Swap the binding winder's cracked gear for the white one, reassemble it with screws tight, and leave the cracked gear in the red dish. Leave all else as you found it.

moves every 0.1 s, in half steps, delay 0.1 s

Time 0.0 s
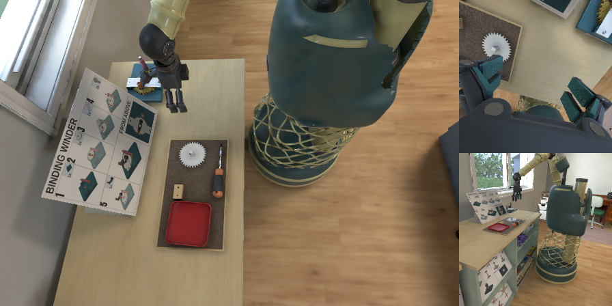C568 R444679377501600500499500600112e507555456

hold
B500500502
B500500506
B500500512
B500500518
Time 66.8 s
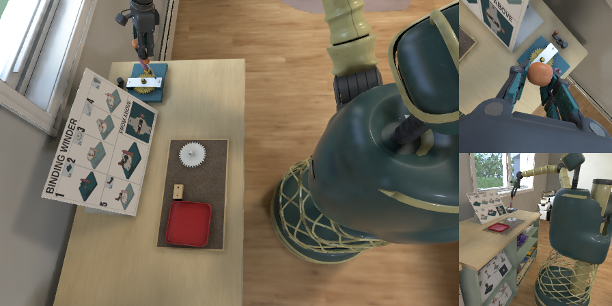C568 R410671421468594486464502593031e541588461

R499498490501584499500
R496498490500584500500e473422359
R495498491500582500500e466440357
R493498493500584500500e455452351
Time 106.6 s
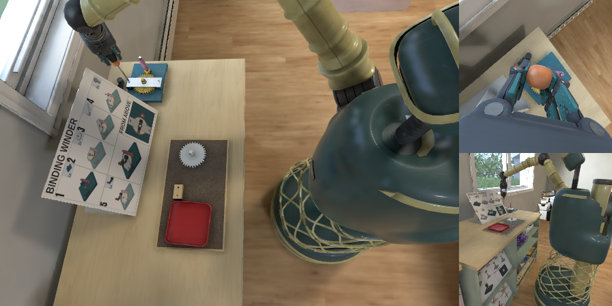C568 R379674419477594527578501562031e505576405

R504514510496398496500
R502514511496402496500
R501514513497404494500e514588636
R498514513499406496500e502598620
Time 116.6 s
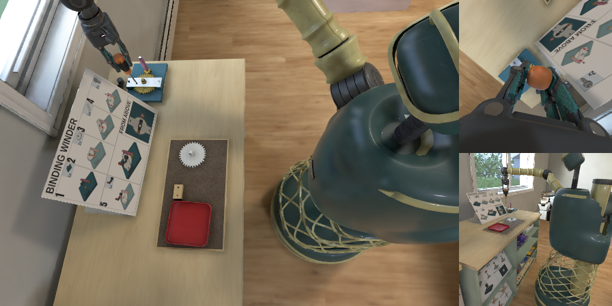C568 R398666401504600494411501455031e506607453

R587520368539548510500e509406407
R582524373541542506500e486420388
R577528380541536503500e471436374
R573534384540528502500e467444359
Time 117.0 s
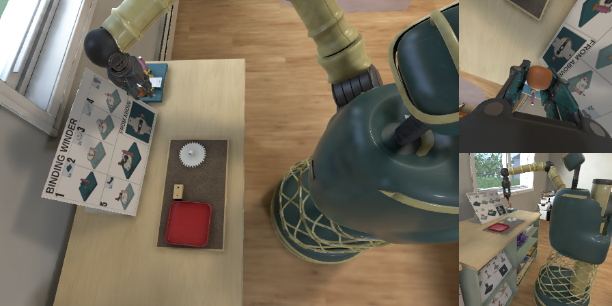C568 R417670374498597523401501489031e509588436

R575536384541520500500e469452343
R582536386540512499500e471462336
R586542390540506499500e475472335
R589546396541502497500e478486332
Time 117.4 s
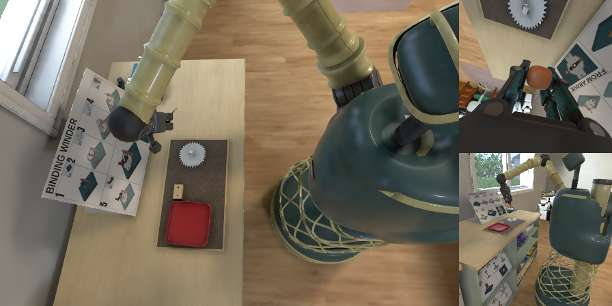C568 R435678349503585552400500505031e503577403

R592550399541500495500e468512347
R592552405540500496500e446544376
R590554412538500497500e453550372
R584554420535502497500e476544356
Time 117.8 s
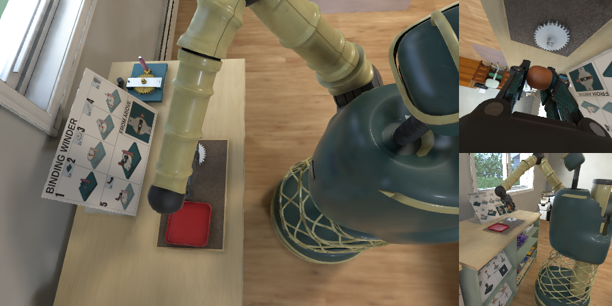C568 R455689327504565576400500505031e495579370

R569552433530502497500e487540371
R548552455521500497500e488540402
R526550478510500499500e485536440
R512548492504502499500e481532468
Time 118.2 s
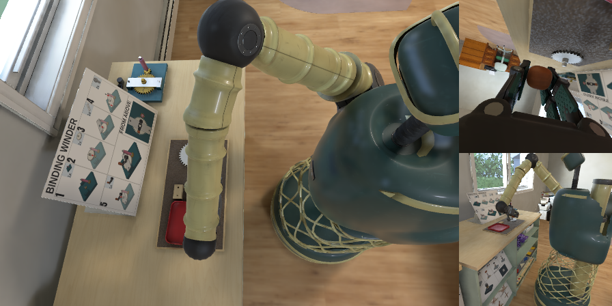C568 R469699313505547588400500505031e491588342

R503548497e481530479
R500548500e481530482
R500540500e485524487
R500532500e488520490
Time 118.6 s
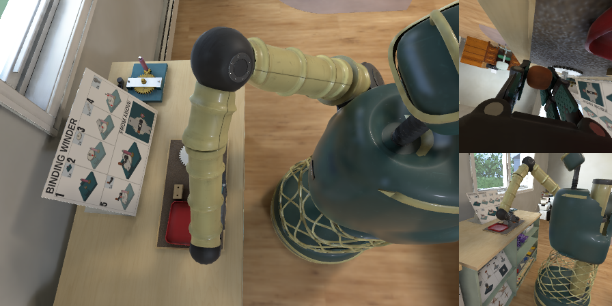C568 R471712312506543590400501506031e487595336

R500522500e492514494
R500512500e494508497
hold
hold
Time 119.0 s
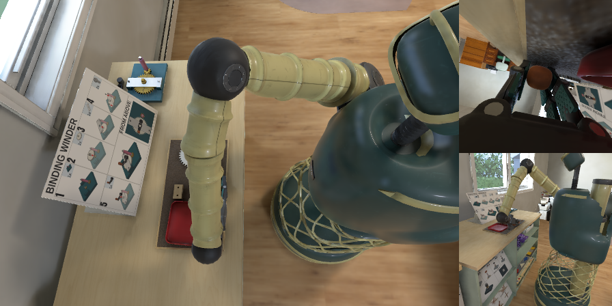C568 R472717312506544590400501506031e485598334

R500500500
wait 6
R501500501500500500519
hold
R500500500
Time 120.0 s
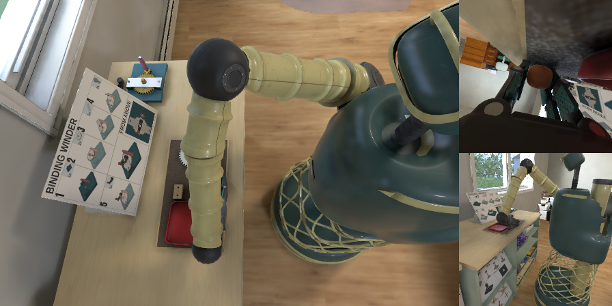C568 R472717312506544590400501506039e485598334

hold
hold
hold
R500482500
R500460500500500500506
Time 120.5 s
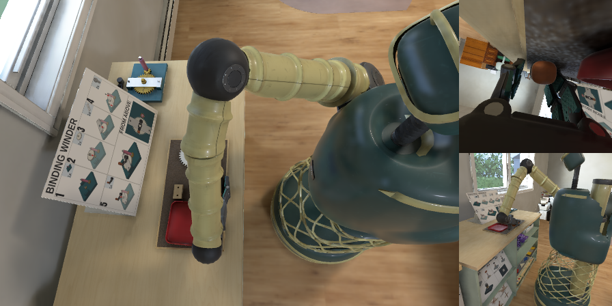C568 R472717312506544590400501506050e485598334

R501432499e526458525
R501412501e533448535
R497424514499502501500e527454544
R490448531496508501500
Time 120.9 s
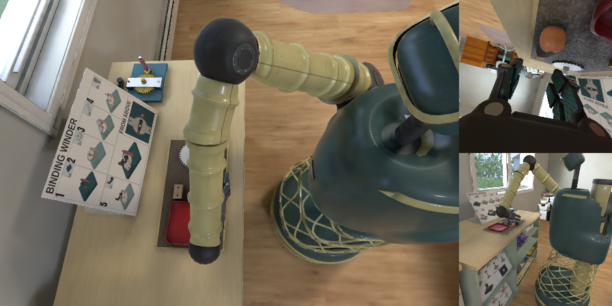C568 R471703312506544590400500506056e491590340

R478476559490516501500
R468494584483524502500e518466570
R457500607477532505500e518466593
R452498616474538507500e502480632
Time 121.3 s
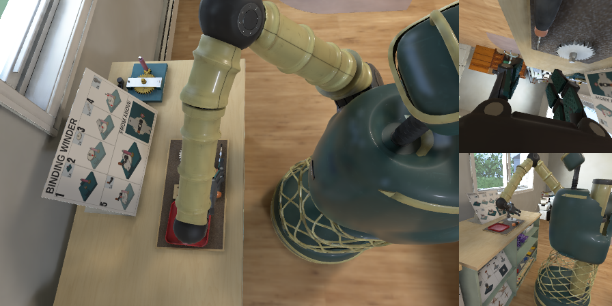C568 R467697324515551584402500517056e494582354

R443502621470542512500e498494657
R439504619467546514500e508502662
R437500615470550517500e515508655
R433498613471550521500e524512647
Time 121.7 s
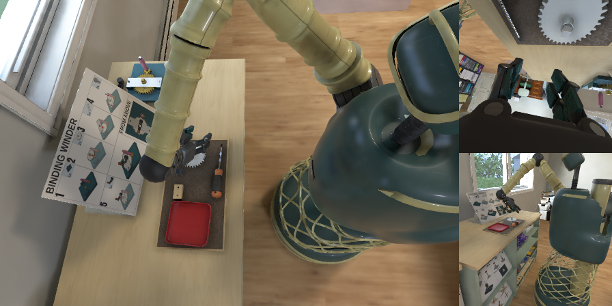C568 R455697350534570563412500548056e495580386

R428500610474548524500e529516634
R425500607475548526500e531520622
R419500604478550529500e532522609
R415500603480550532500e532522596
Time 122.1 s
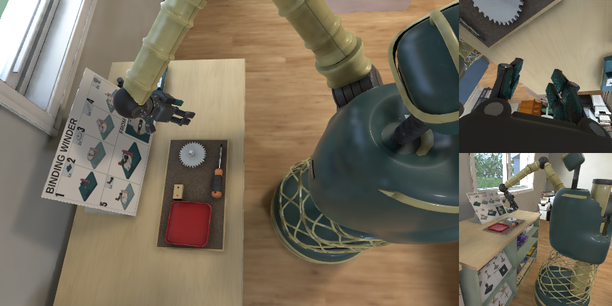C568 R439697375539587531437501578056e500584416

R410498600485548533500e529522582
R407498597489548535500e524522567
R404500594493546534500e516522550
R402498591494542532500e508522536
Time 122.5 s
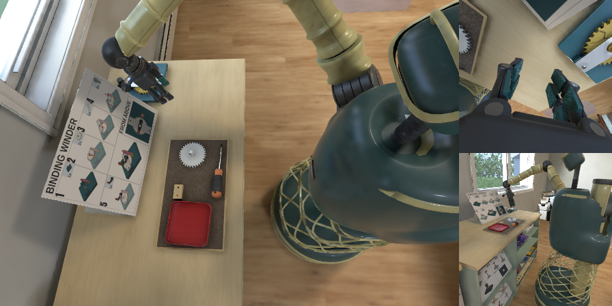C568 R419698397524597506471501596056e506589435

R405498583497536530500e496522522
R415500570500528524500e488520511
R436514548502520517500e483518505
R458528528502512511500
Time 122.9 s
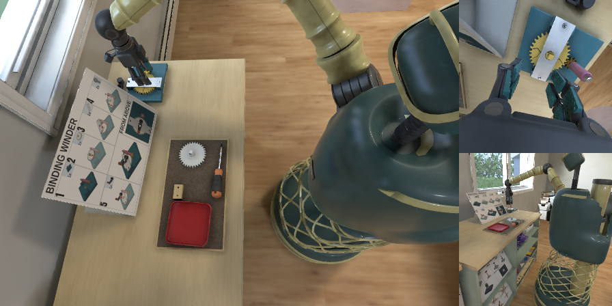C568 R399698416505600499499501600056e506595441

R478528512
R493522498
R497510494
R500502494501500501500
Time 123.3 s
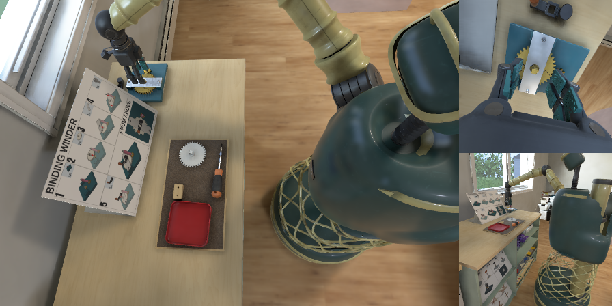C568 R393704421501600499505501600056e502598441

R500498497
R500498497
hold
hold
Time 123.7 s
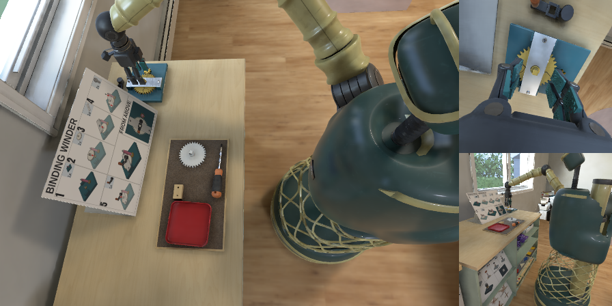C568 R393704420500600500505500600056e502598441

R500506497
R500516497
R500532500
R500540500
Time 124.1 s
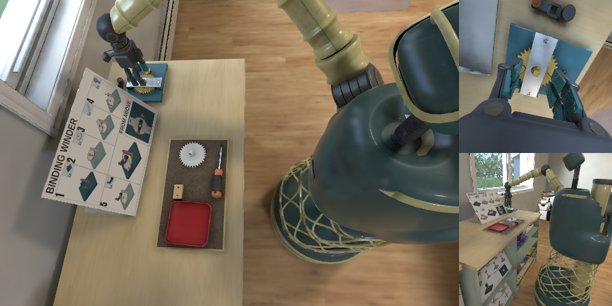C568 R393706420500600500505500600056e501599441

R500534500
R501520499
R501508499
hold
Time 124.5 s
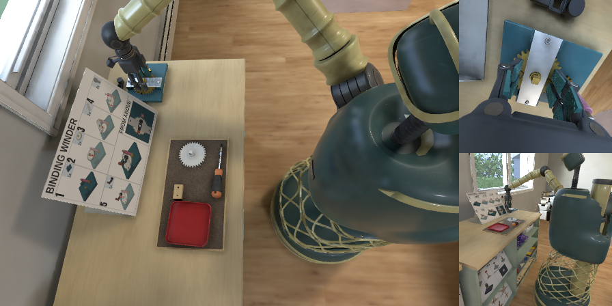C568 R393713420500600500505500600056e499601441

hold
R499498499500500500460
R500498497500500500460
R500500497500500500460
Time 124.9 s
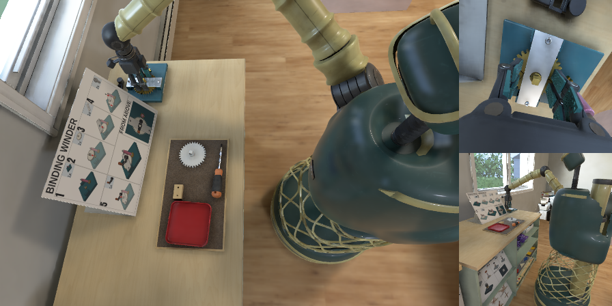C568 R393714420500600500505500600055e499601441

R501500499500500500460
R501500499500500500490
R501500499500500500490
R499500499500500500490
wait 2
R501500499
hold
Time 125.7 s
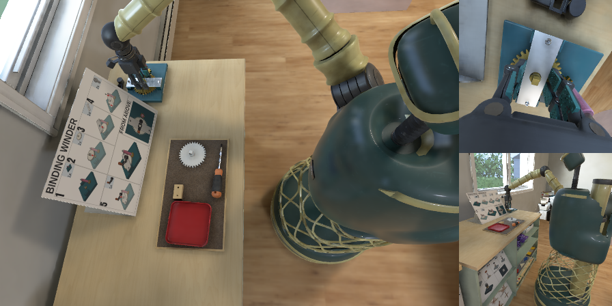C568 R393714420500600500505500600043e499601440

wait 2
R500496497e503504506
R500492500
R500488500
R500488497
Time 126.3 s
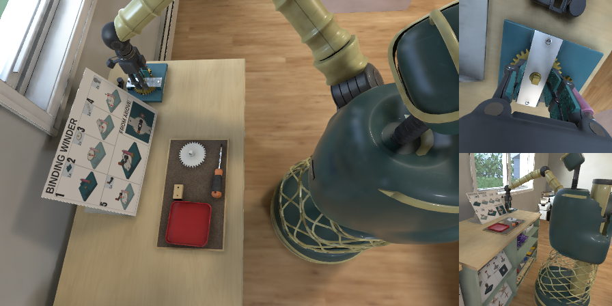C568 R393713420500600500505500600043e499602441

R501494499
R501496501
hold
hold
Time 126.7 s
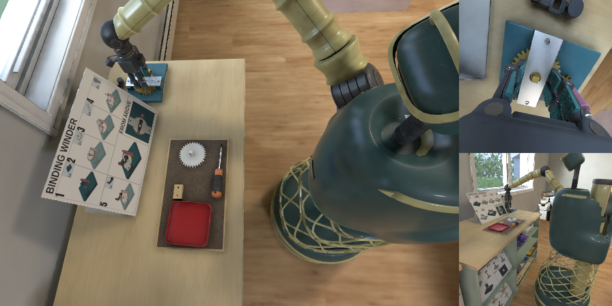C568 R393712420500600500505500600043e500601441

hold
hold
R501482499
R503464497
R512450495
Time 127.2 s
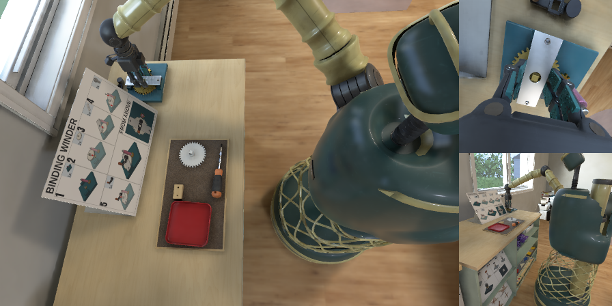C568 R393709420500600500505500600043e500600441

R526452490
R549470479e542470510
R576490470e552466515
R602498463e564458517
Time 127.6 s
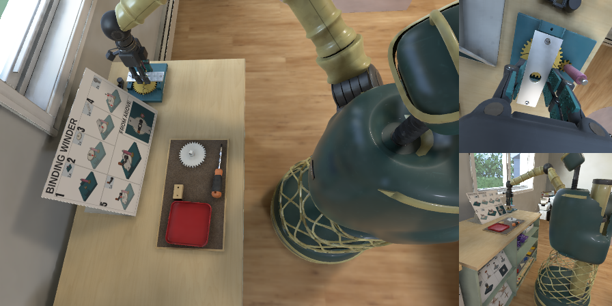C568 R401702417500600500505500600043e507594442

R616498458e573454514
R612502459e567460511
R598508464e553468508
R572518475e534482504
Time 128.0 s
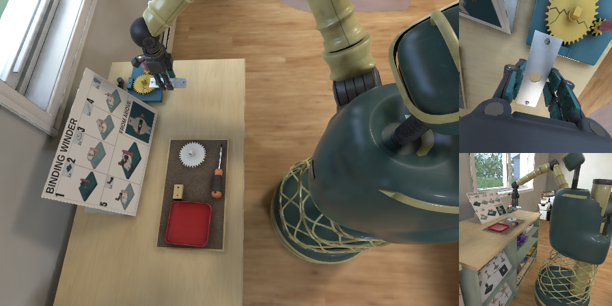C568 R423702410499600500505500600043e522585445

R546528485e513494502
R521540494e493506501
R506548497e477512499
R500552500e473516498
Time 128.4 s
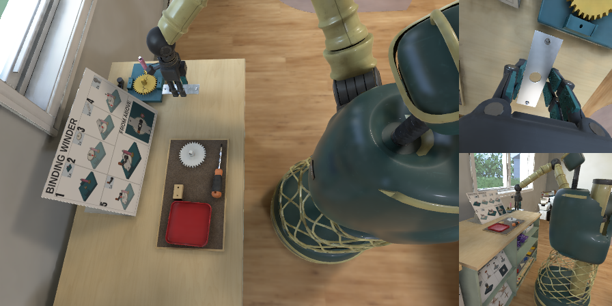C568 R434709406500600500505500600043e526582445

R499550499e473516498
R499542499
R499532499
R501522499
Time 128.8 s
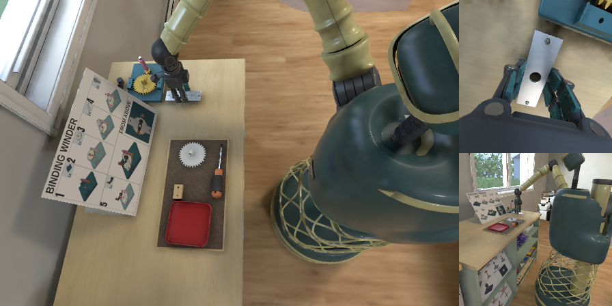C568 R434720406500600500505500600043e520586444

R501512499
hold
R499502499
hold
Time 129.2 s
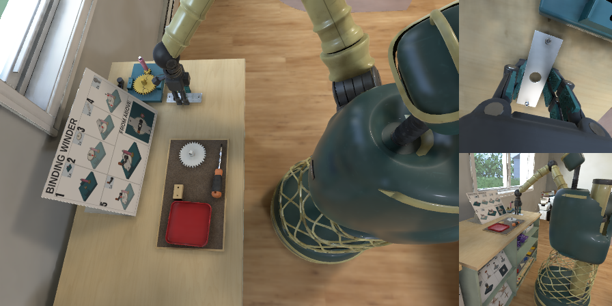C568 R434722406500600500505500600043e518587444

R500500500
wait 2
R501500499500500500515
R501500499500500500512
hold
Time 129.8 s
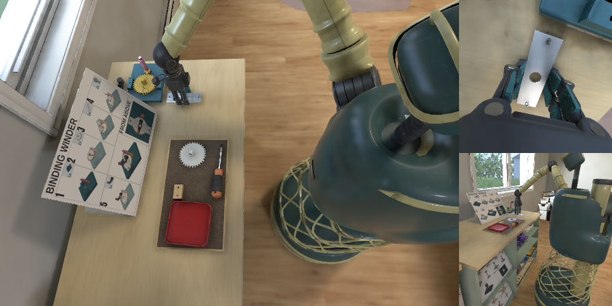C568 R434722406500600500505500600044e518587444

R500500500
hold
hold
R500484500
R500466500
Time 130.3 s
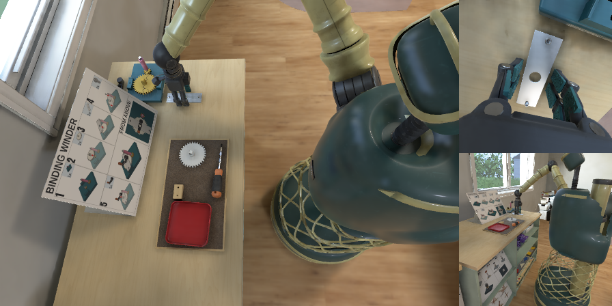C568 R434723406500600500505500600056e518587444

R500438497e532482506
R500418497500500500474e542478507
R496420501e538480506
R486436505e521488502
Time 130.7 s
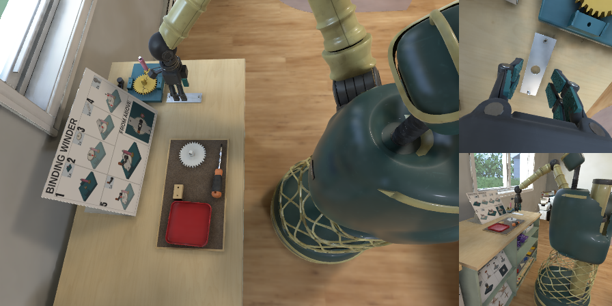C568 R434710406500600500505500600054e525583445

R464462511e496502498
R444484519e472516496
R418498526e451528494
R400500533e434536490
